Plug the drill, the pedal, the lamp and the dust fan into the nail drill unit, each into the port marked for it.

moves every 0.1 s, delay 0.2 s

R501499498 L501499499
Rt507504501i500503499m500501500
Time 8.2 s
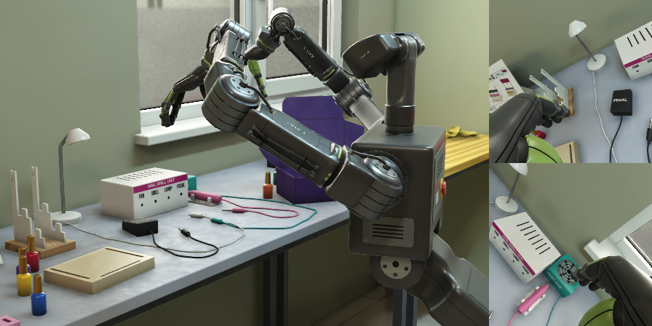C511 R503557792500600500406500533096t515488623i521606624m504606625r487607622l472604602e579562795 L473564699500600500594500467096t515512623i521394624m504394625r487393622l472396602e497544619

Rt537527501i501509496m500509499r500504499
Rt558557487i503525486m500522495r499513495l497504497 L500499498
R500498499t550582467i505530479m500539482r497528485l494509493
Rt510587453i505527478m500535479r496531480l490516486
Rt485561464i503516485r496521484l491516485
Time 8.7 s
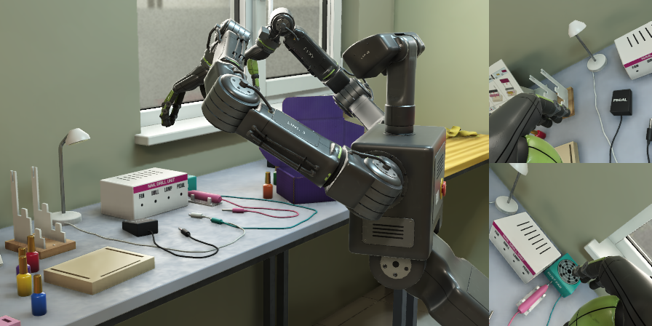C511 R503558792500600500406500533088t553512624i522615620m504617624r487612620l471605602e579562795 L473564699500600500594500467096t515512623i521394624m504394625r487393622l472396602e497544619

Rm501509492r498511489l494511489
Rt489510495l497505494
Rt492504499l498503496
Ri500501498l499503496 Lm500502500
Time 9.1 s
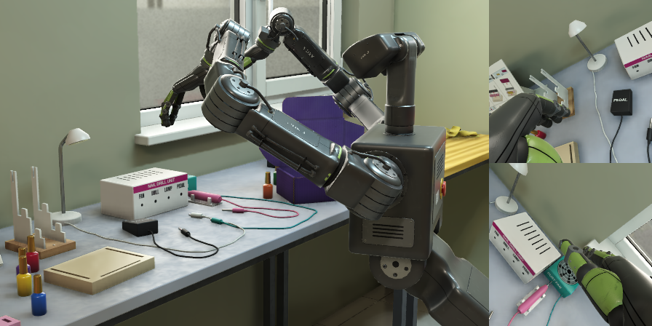C511 R503557792500600500406500533033t563599577i527642599m504652603r483642600l462620589e578562795 L473564699500600500594500467096t515512623i521394624m504394625r487393622l472396602e497544619

Rt497502499l499502497 Li498500500m500519499r500511501l500502501
Rl500502497 Li496500500m500544485r500542494l502524507
Rt500501499i500500499l500501499 Li495500500m501555462r502563467l506554496
Rt501500499i500500499l500502497 Lm502541456r503551448l507561468
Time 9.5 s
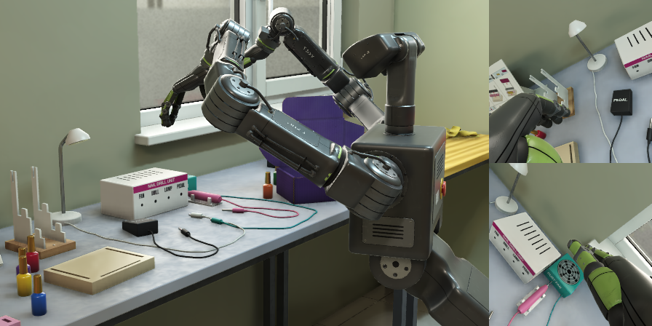C511 R503557792500600500406500533030t556603576i527642599m505654602r483645597l460622587e578562795 L473564699500600500594500467096t515512623i521394624m504399625r488396622l472396603e497544619

Rt499500500 Li498500500m502517469r502523457l505538455
Ri500501499 Ll501510466
Ri500504495 Lm500501494l500499484
Lm500500496r500500498
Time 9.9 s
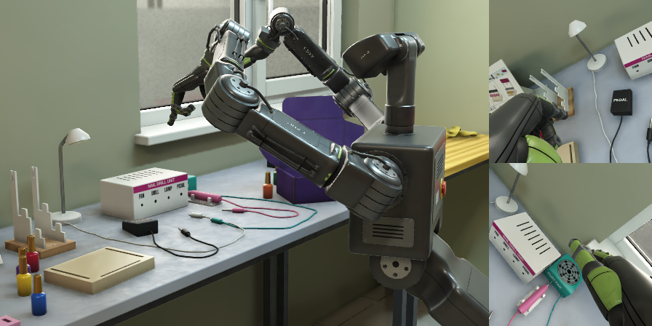C511 R503557792500600500406500533028t556604574i526639602m505654602r483645597l461622587e578562795 L473564699500600500594500467071t515512623i516396624m506456581r490461575l479462577e497544619

R501497498 L501497499r500499496l501500496
R501492498e500494500 L501493499r500500498e500494500
R501486499e500487500 L501486498r500500498e500487500
R501480499i501503496e500482500 L501480498r500500498e500482500
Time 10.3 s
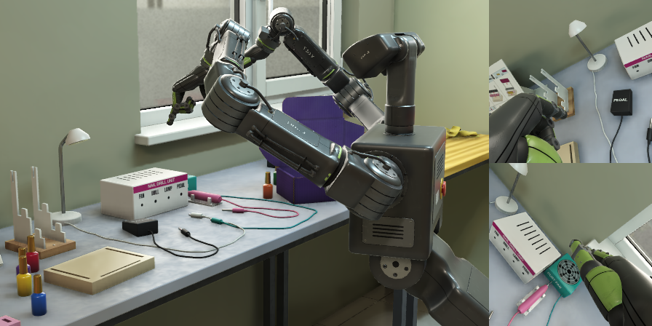C511 R503557792500600500406500534028t555604575i526640601m505654602r483645597l461621587e578562795 L473564699500600500594500467072t515512623i515394624m506456575r490460569l479461561e497544619

R501476498e499479499 L501476498e501479501
R500474498e498477498 L501474499e501478502
R501477498e499479499 L501477499e500480501
R501479499i500503496e500481500 L501480499e500481501
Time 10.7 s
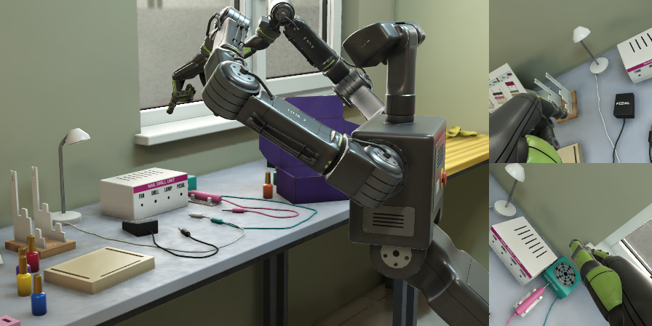C511 R503549792500600500406500534028t555604575i526640601m505654602r483645597l461621587e578554795 L473556699500600500594500467072t515512623i515394624m506456575r490460566l479461559e497537619

R501481499e500482500 L501482499e499482500
R500480498e500481500 L501480498e499481500
R500479498e500480500 L500479498e500480500
R501478498e499480500 L500479498e500480500
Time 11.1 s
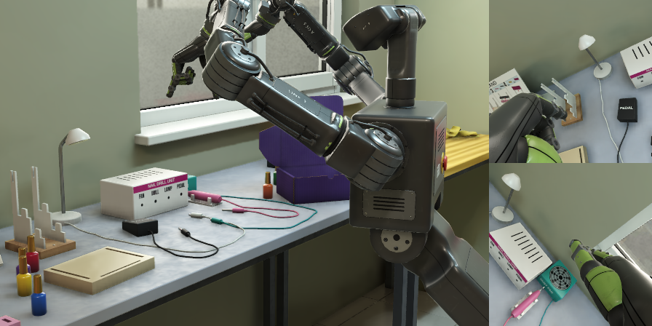C511 R503540792500600500406500533028t555604575i526640601m505654602r483645597l461621587e578545795 L473547699500600500594500467072t515512623i515394624m506456575r490460566l479461559e497528619

R501478498e499480500 L501479498e500480501
R501479499e500481500 L501480499e500481500
R501480499e500481500 L501480499e500481500
R501480498e500481500 L501480498e499481500
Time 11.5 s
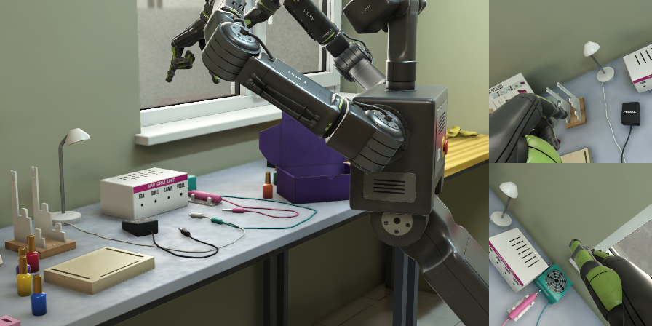C511 R503530792500600500406500533028t555604575i526640601m505654602r483645597l461622587e578534795 L473537699500600500594500467072t515512623i515394624m506456575r490460566l479461559e497517619

R501479498e500480500 L501479498e499480500
R501479498e500480500 L501480498e499480500
R501482498e501482501 L501482498e499481500
R501488498e502487502 L501488499e498486500
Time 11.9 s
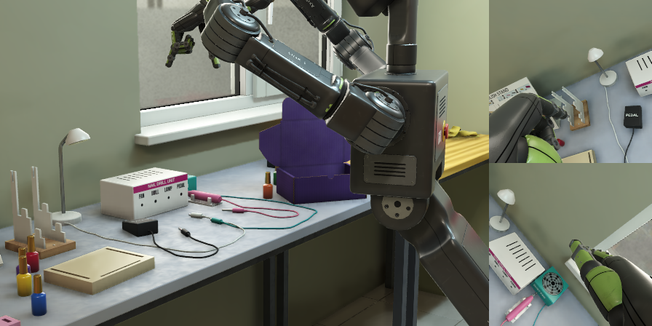C511 R503522792500600500406500533028t555604575i526640601m505654602r483645597l461622587e578528795 L473529699500600500594500467072t515512623i515394624m506456575r490460566l479461559e497510619

R501494499
hold
hold
hold
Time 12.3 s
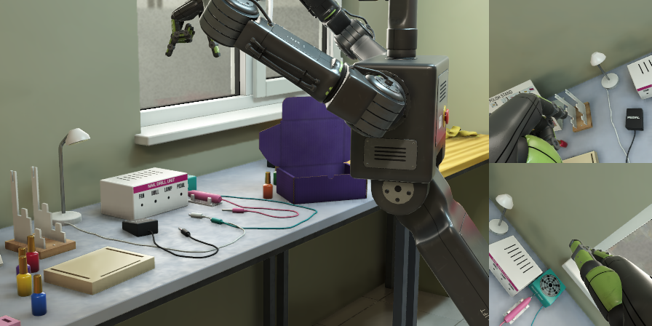C511 R503517792500600500406500534028t555604575i526641601m505654602r483645597l461622587e579522796 L473524699500600500594500467072t515512623i515394624m506456575r490460566l479461559e497504619

hold
hold
L500498499501500500500
L499498501502501501500
L497497503504503502500
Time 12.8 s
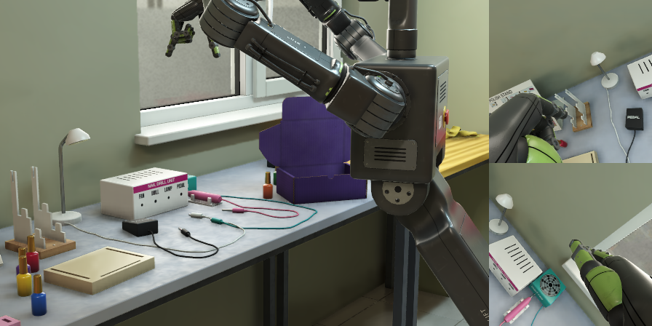C511 R503517792500600500406500533028t555604575i526641601m505654602r483645597l461622587e579522795 L473524699500600500594500467072t515512623i515394624m506456575r490460566l479461559e497504619

L496496505507504503500
L495494507509505504500e493512495
L494491508511507506500e492515494
L493488510514508507500e492517492
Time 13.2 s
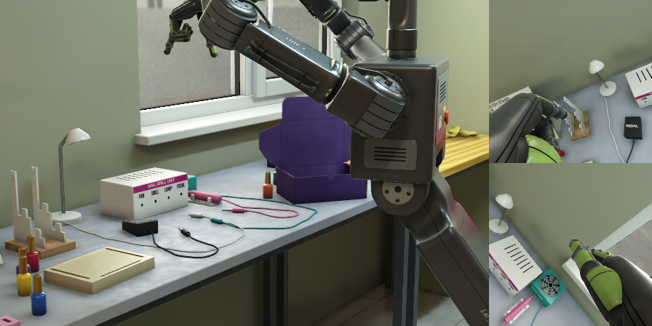C511 R503517792500600500406500533028t555604575i526641601m505654602r483645597l461622587e579522795 L471523701497600506593505463072t515512623i515394624m506456575r490460566l479461559e496505617

L492484510516509509500e492518490
L492480509518509511500e491521489
L492475506520509512500e491523487
L492470503521510514500e492525485
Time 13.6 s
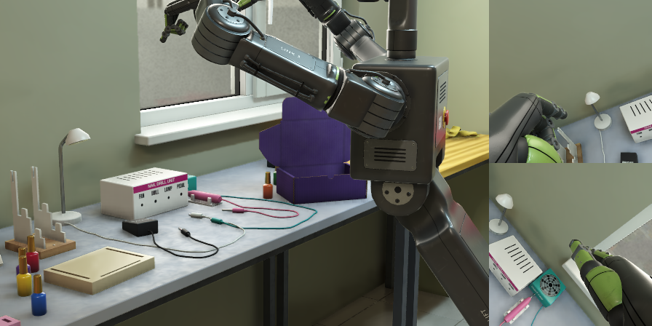C511 R503517792500600500406500533028t555604575i526641601m505654602r483645597l461622586e579522795 L467518707488596527586523455072t515512623i515394624m506456575r490460566l479461559e492512614

L493465499522510517500e493526485
L495462496522509520500e494527485
L496461494521508522500e495526488
L498465497519508523500e496523492
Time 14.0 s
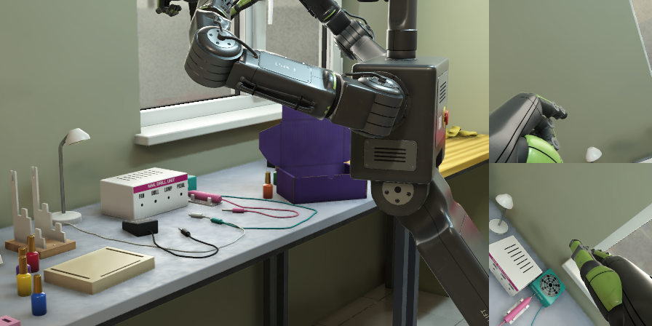C511 R503517792500600500406500533028t555604575i526641601m505654602r483645597l461622586e579522795 L463505710475579556571555456072t515512623i515394624m506456575r490460566l479461559e489523607

L502470504516508525500e497518497
L506477512512508526500e497514502
L510485519508509527500e497509508
L515493525505511528500e497507511
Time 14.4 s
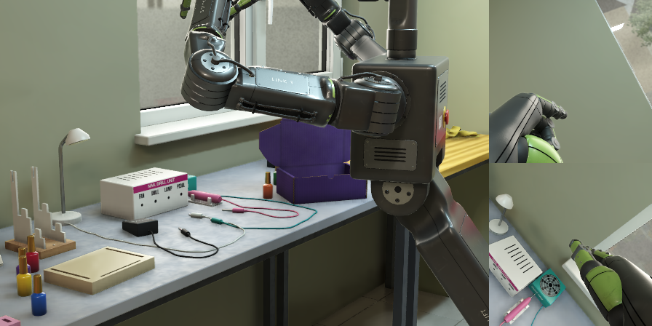C511 R503517792500600500406500533028t555604575i526641601m505654602r483645597l461623586e579522795 L461489711460548578541586468072t515512623i515394624m506456575r490460566l479461559e488532603

L520501528503512529500e497507513
L526508528502513529500e497507514
L531517528500515530500
L535525526497516531500
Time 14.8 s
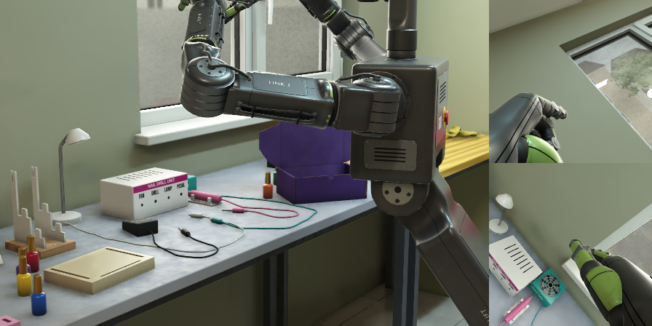C511 R503517792500600500406500533028t555604575i526641600m505654602r483645597l460623586e579522795 L468485723458522588490595472072t515512623i515394624m506456575r490460566l479461559e486536609

L538535523496517531500
L540544519494519530500e498509515
L540552515492521530500e499506514
L538561510489521530500e499506515
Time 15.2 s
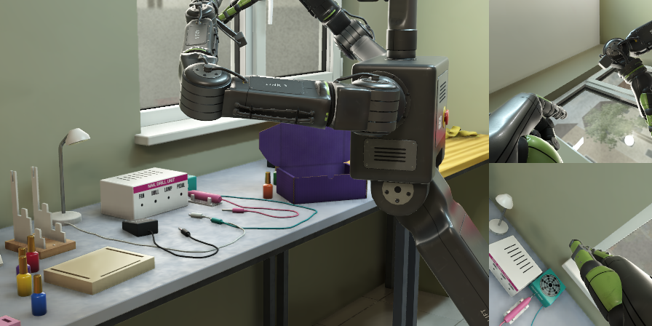C511 R503517792500600500406500533028t555604575i526641600m505654602r483645597l460623586e579522795 L482495734471511595447581475072t515512623i515394624m506456575r490460566l479461559e485538613

L536567504488522529500e500506513
L532571497486523527500e500505514
Rl499501498 L527575490484523525500e500506515
L522573484483524525500e500505516
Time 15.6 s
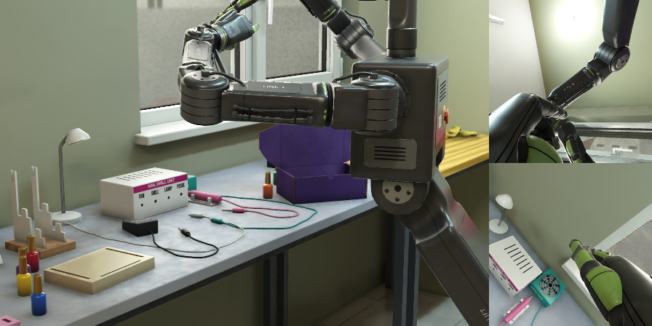C511 R503517792499600500406500533028t555604575i526641600m505654602r483645597l460623586e579522795 L499522740496519598411545488072t515512623i515394624m506456575r490460566l479461559e485541619

Re500501500 L518573480482524524500e500504517
Rl500502498 L515568476481525523500e502500518
L513563474481525522500e503498522
L510551474481526522500e504495526
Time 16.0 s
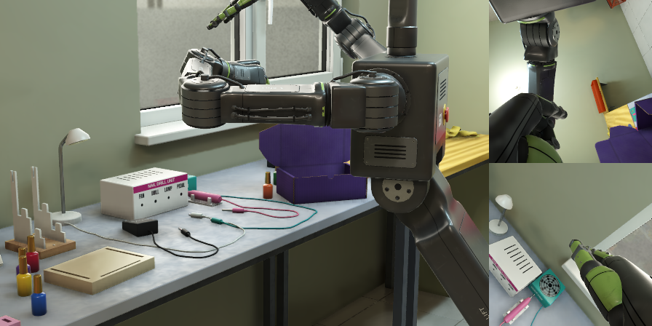C511 R503518792500600500406500534029t555604575i526641600m505654602r483645597l460622587e579522795 L511561733519550585402505519072t515512623i515394624m506456575r490460566l479461559e485545627

Rl500501498 L507545473481526521500e506493530
L503536475481525520500e507490530
L499529476481523519500e509491530
Rl500501499 L494518478483521518500e509490528
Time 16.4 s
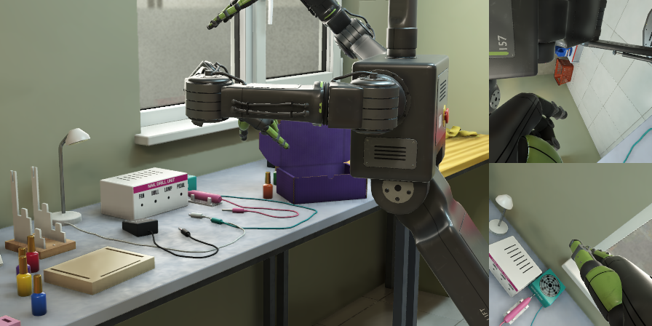C511 R503517792499600500406499533029t555604575i526641600m505654602r483645597l460624585e579522795 L514583723527575561415488552072t515512623i515394624m506456575r490460566l479461559e486542635

L492516478483519516500
L491507482485517514500
Rl499502498 L490505484486514513500
L490501487487512511500e509495518
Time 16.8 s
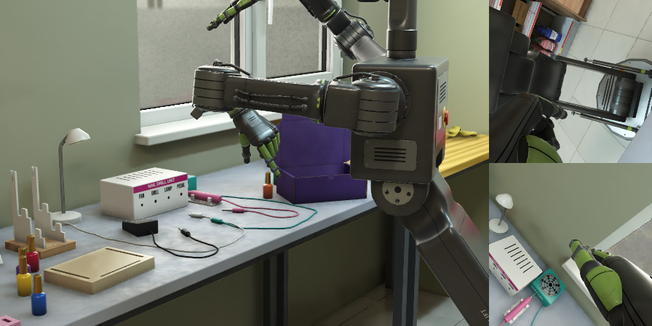C511 R503517792500600500406500533029t555604575i526641600m505654602r483645597l460623585e579522795 L511595711517595526444488582072t515512623i515394624m506456575r490460566l479461559e491538649

L492499489489510510500e508498517
L494498492491507508500e506500511
L495497494493505506500e505500509
L496498495496504504500e504497507
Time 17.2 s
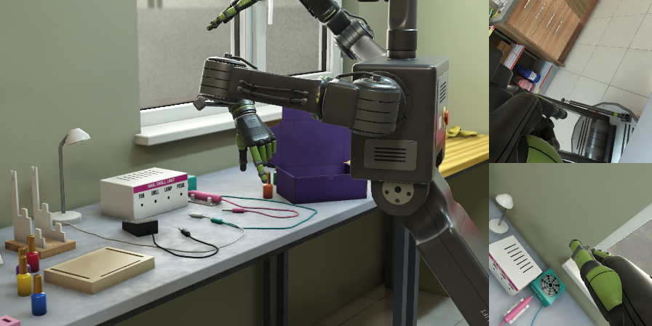C511 R503517792500600500406500533029t555604575i526641600m505654602r483645597l460624585e579522795 L507596705506600508459496591072t515512623i515394624m506456575r490460566l479461559e493536654

L499499496498502502500e502499503
Le501501502
L501499499
hold
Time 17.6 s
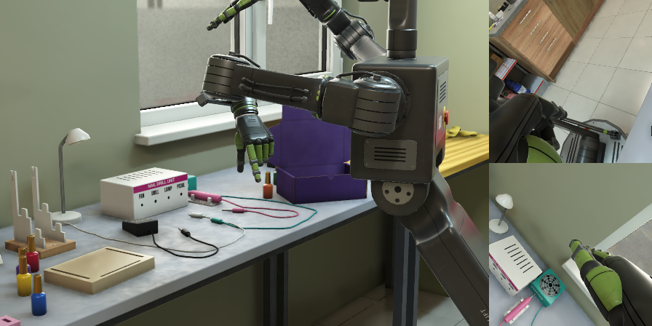C511 R503517792500600500406500533029t555604575i526641600m505654602r483645597l460624585e579522795 L505595703500600500464500593072t515512623i515394624m506456575r490460566l479461559e494536656

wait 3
L501498498
L501498497
hold
hold
